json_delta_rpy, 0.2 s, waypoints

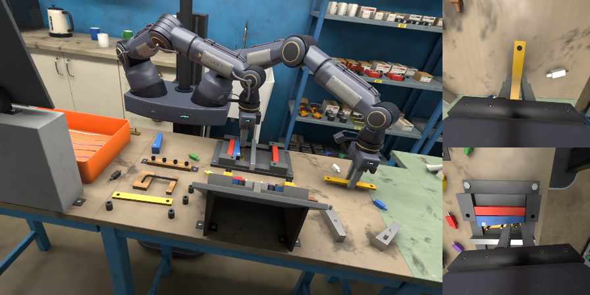R 357 317 50, 0 0 -100, -99 -10 0, 20. L 458 669 25, 0 0 -100, -100 4 0, 20. Base. Camera 1128 301 487, -85 -6 -52, -13 99 10

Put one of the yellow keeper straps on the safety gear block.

{"right": {"position": {"x": 0.0, "y": -0.1, "z": 33.2}, "rotation": {"roll": 0.0, "pitch": -0.1, "yaw": 0.0}, "grip": 0.26}, "left": {"position": {"x": -1.0, "y": -3.4, "z": 33.2}, "rotation": {"roll": 0.0, "pitch": 0.0, "yaw": -0.7}, "grip": 0.00}, "base": {"forward": 0.2, "left": 0.1, "turn_left": 0.0}}
